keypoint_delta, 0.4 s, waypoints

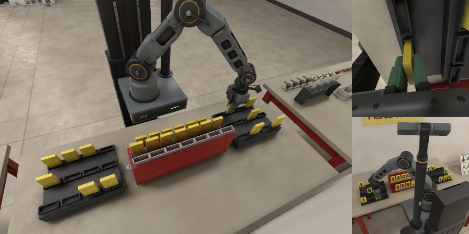R 322 591 600, 0 100 0, 39 -1 -92, 14. Base. Camera 658, 5 76 65, 100 -6 0

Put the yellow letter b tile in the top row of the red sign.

R499496499508500489496500515
